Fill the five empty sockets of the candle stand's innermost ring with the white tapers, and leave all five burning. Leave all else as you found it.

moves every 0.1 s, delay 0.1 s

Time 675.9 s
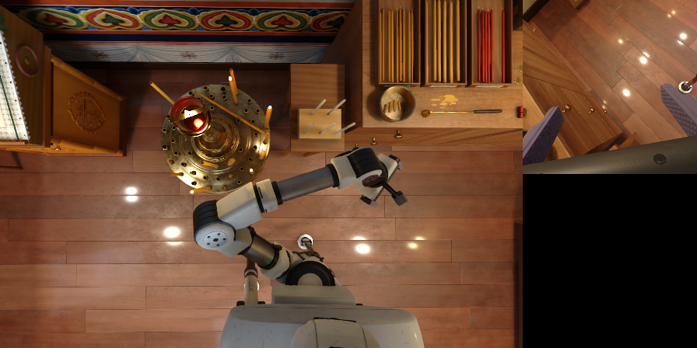C592 R596714240557580478448514416110e478675220

hold
R500498500
R500493500e500493500
R500486500e500486500
R500480500e500480500
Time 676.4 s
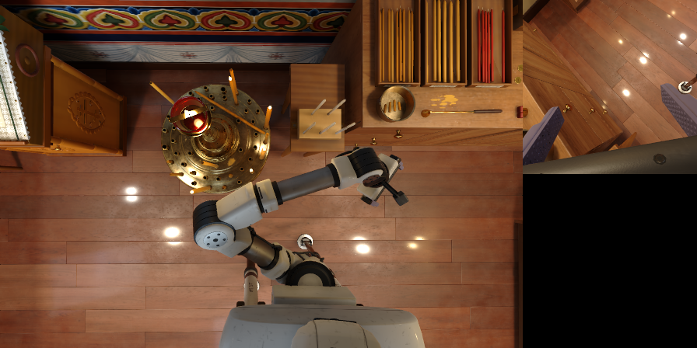C592 R596711240557579478448514416110e478672220

R500476500e500478500
R500474500e500477500
R500475500e500478500
R500478500e500479500
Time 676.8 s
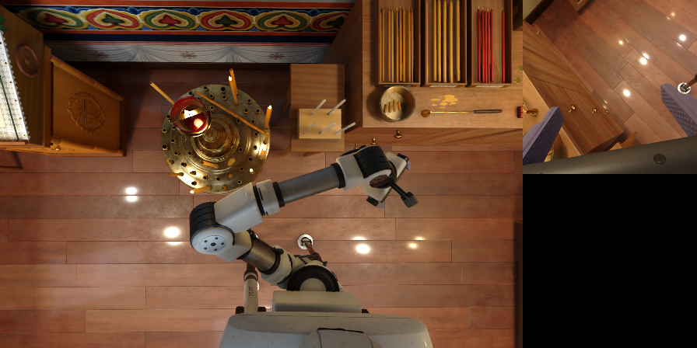C592 R596700240557579478448514416110e478662220

R500479500e500479500
R500480500e500479500
R500480500e500479500
R500479500e500479500
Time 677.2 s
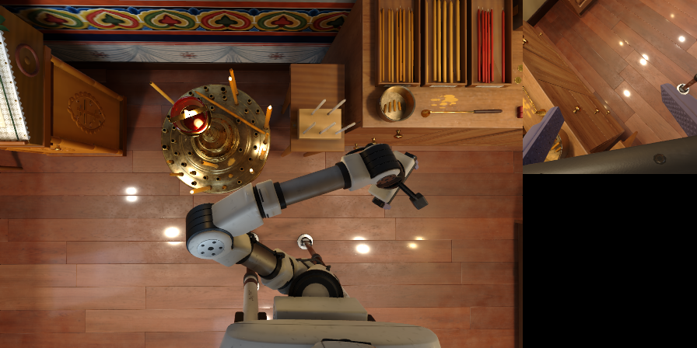C592 R596692240557579478448514416110e478656220

R500479500e500479500
R500480500e500479500
R500480500e500479500
R500481500e500479500
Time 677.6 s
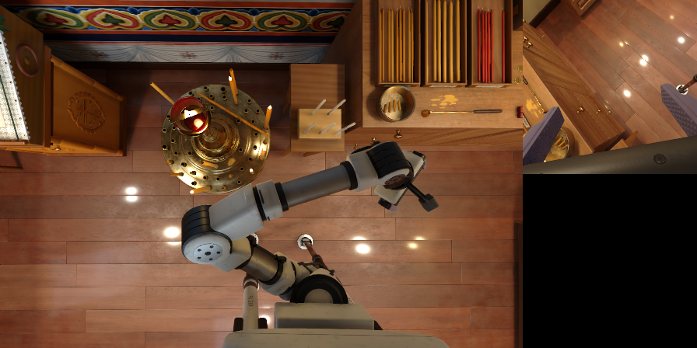C592 R596684240557579478448514416110e478646220

R500485500e499480500
R500492500e499487500
hold
hold
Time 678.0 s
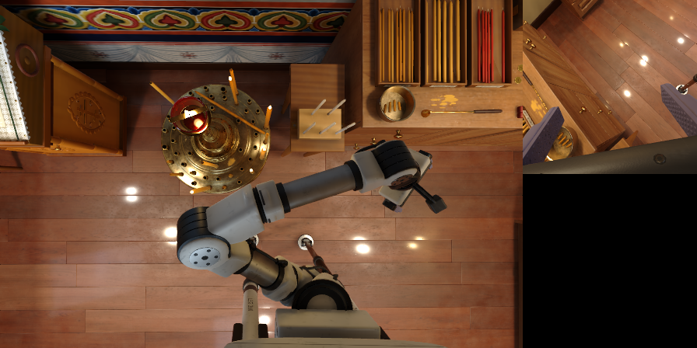C592 R596679240557580478448514416110e478639220

hold
hold
hold
B497498501
B488492503
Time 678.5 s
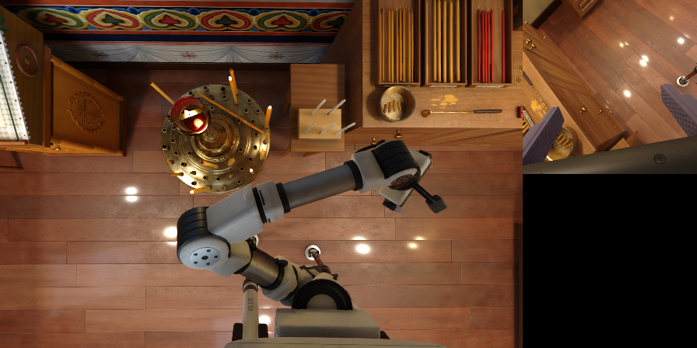C592 R596679240557579478448514416110e478639219

B476483506
B465475510
B457469512
B453466513
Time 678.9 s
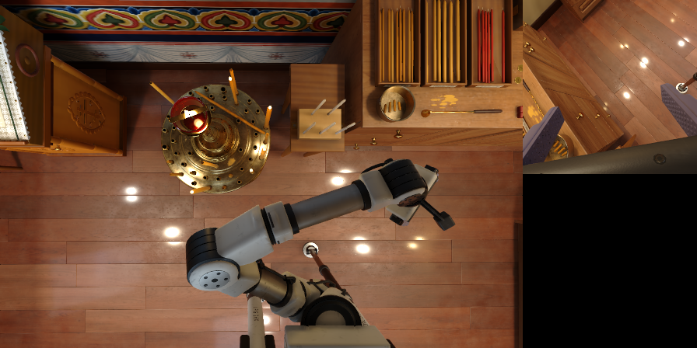C592 R602678228557579480450514414110e485639204

B453466513
B456469512
B463474510
B473481507
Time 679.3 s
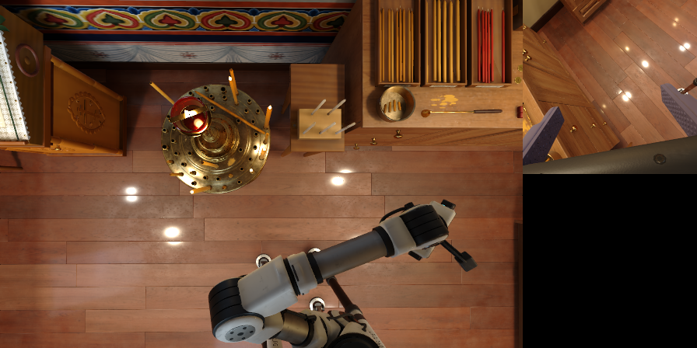C592 R611678211558580482453514413110e495639183

B486490504
hold
hold
hold
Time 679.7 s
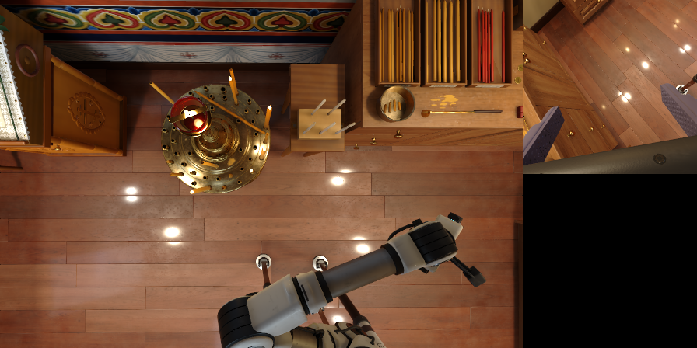C592 R612679208558579482454514412110e497639179

hold
hold
hold
hold
Re498506505
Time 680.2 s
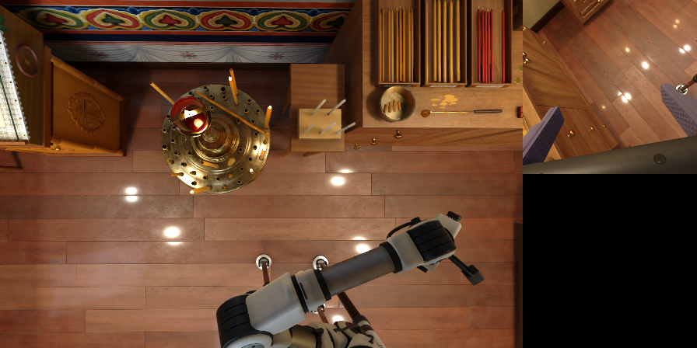C592 R612678208558579482454514412110e497639179

Re496517514
Re495526520
Re496529522
Re498530523
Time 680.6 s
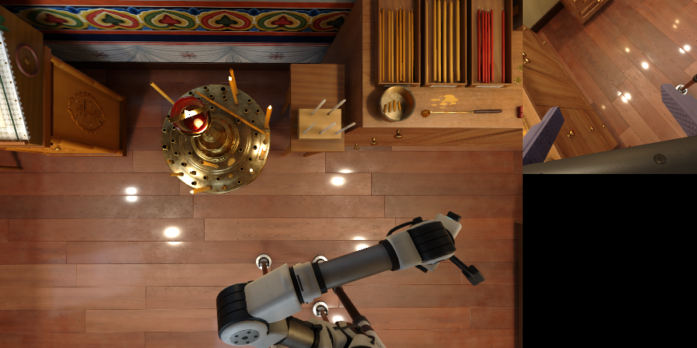C592 R612678208558579482454514412110e495645184

Re500528521
R501500500
hold
hold
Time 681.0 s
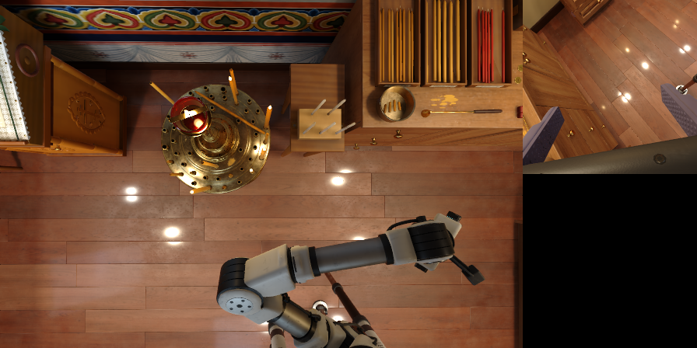C592 R613678208558579482454514412110e495655192

hold
hold
R495506507501495498460
R489512515502489496460
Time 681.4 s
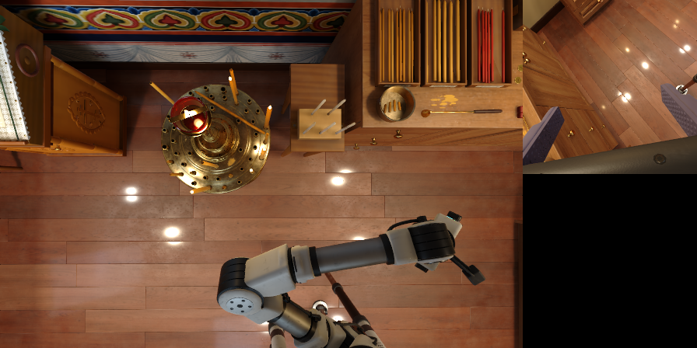C592 R612679209559579484456515411110e493656191

R483518522503483495460
R480521526504479495460
R479522529505476495460
R478522530506475495469
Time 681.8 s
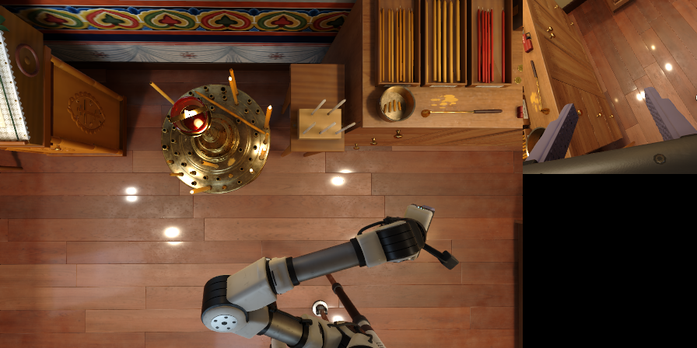C592 R604688220566574507485522404069e484658178

R476523531506475496500e487493464
R474524530506475497500e489498471
R473524530505475497500e491505480
R472524531503475497500e493507487
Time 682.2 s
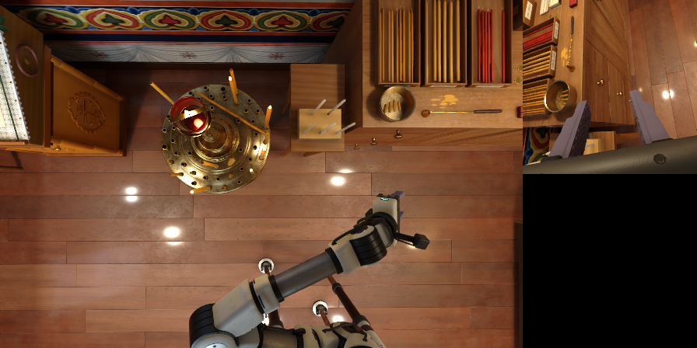C592 R593698233562569537522530407045e479658165

R470524531500475497500e496506492
R469525531498475497500e497501494
R468525531497476496500
R468524531497476494500
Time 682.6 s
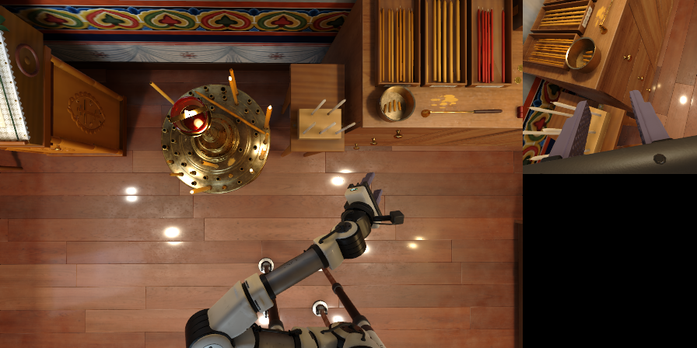C592 R582707245550567554552527419045e477660163

R467523531497476494500
R466524532497475494500
R466525532498475494500
R467525532499475494500
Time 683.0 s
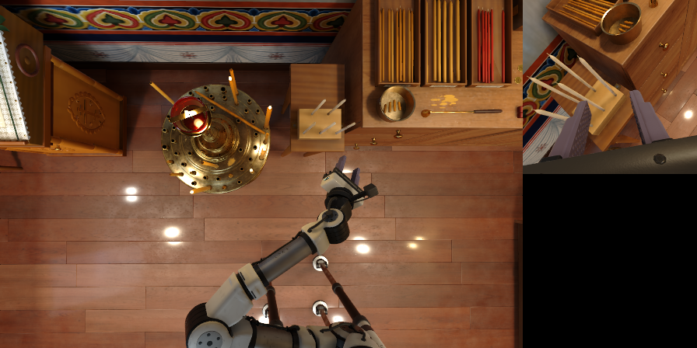C592 R566719260533566568582516445045e475669166

R468524532500475494500
R468523532500475494500
R472521529500478494500e502530515
R476519525499482494500e503522512
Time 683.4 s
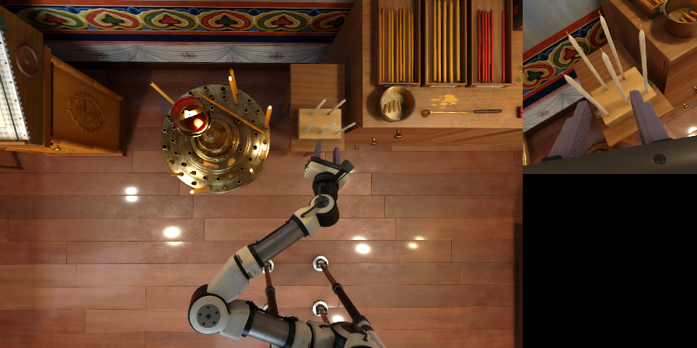C592 R553729273514564576597507476045e475683171

R482515520499486495500
R487511515499490496500
R494505508499495497500
hold
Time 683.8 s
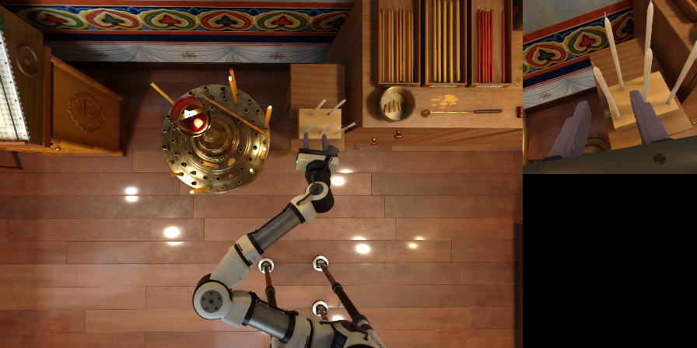C592 R547734280507564576600500491045e476689174

R500500500
hold
R500500502
R499503509
R498506516
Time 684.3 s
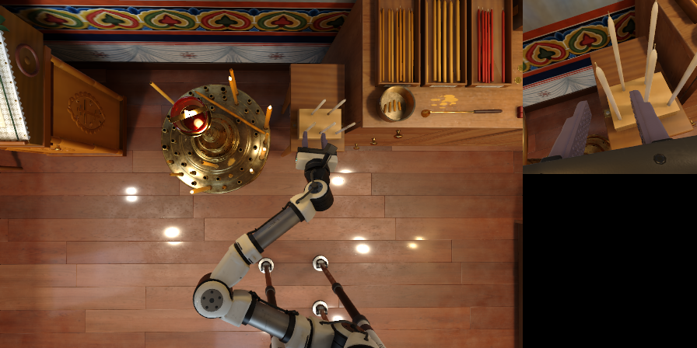C592 R547734281507564576600500491045e476689175

R499509520500500501500
R500511520
R500509515
R501507509
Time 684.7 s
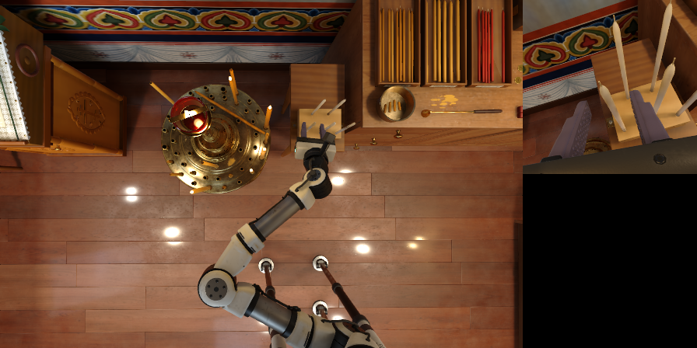C592 R547738289507565576600501491045e479692181

hold
R500501501
hold
R500500500501500500460
R500500500501500500460
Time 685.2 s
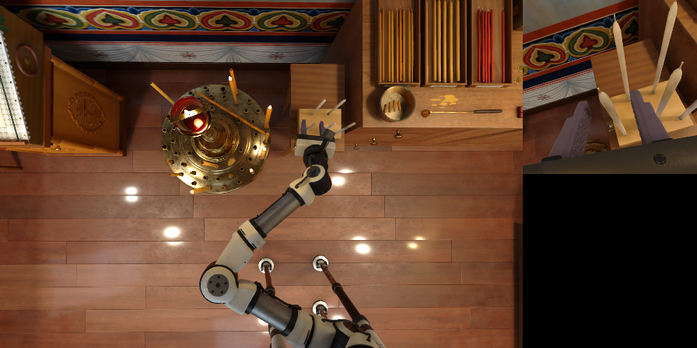C592 R547739290507564576600501491045e479693181

R500500500500500500460
hold
hold
R500500500500500500468
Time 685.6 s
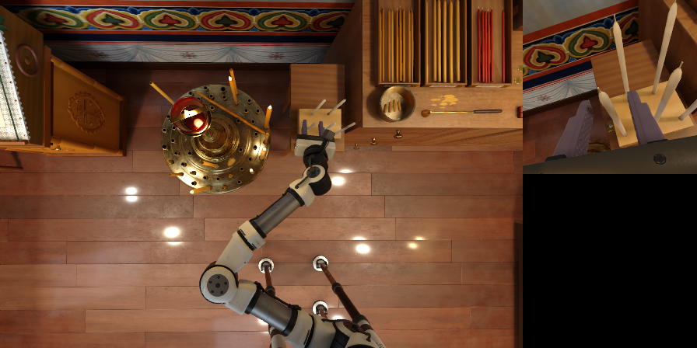C592 R547739290507564576600501491032e479693181

hold
hold
hold
hold
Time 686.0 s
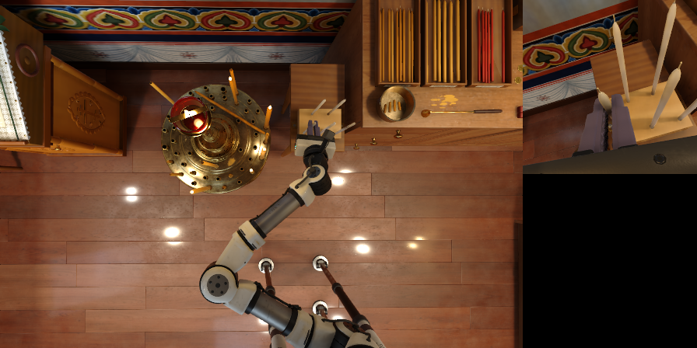C592 R547739290507564576600500491007e479694181

hold
hold
R500488500e500489501
R499475500
R499462500
